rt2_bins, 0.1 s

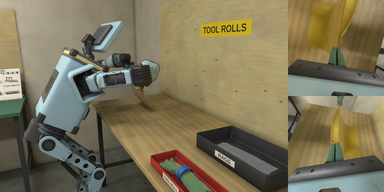R 458 -106 183, 10 74 -66, 94 15 31, 2. L 479 137 172, 6 -38 -92, -99 5 -9, 2. Base. Camera -194 -1521 501, 41 88 -24, 90 -43 -2

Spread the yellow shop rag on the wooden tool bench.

0 119 129 121 127 127 132 255 119 128 121 131 133 128 254 128 128 128
